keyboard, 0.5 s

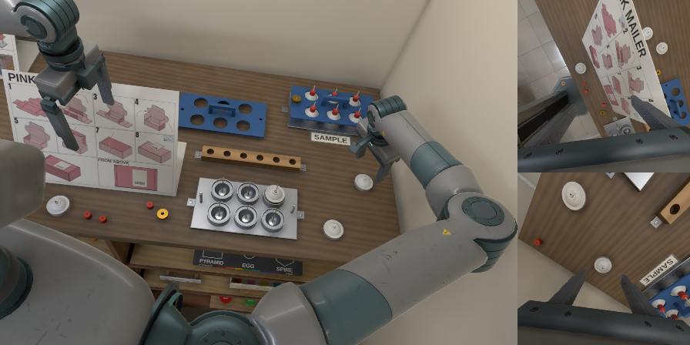R 418 850 593, 22 97 11, -44 0 90, 82. L -289 659 531, 0 100 -1, 32 1 95, 128. Base. Camera 950, 10 84 54, 99 -12 0

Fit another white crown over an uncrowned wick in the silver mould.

R> d4 f14 w1
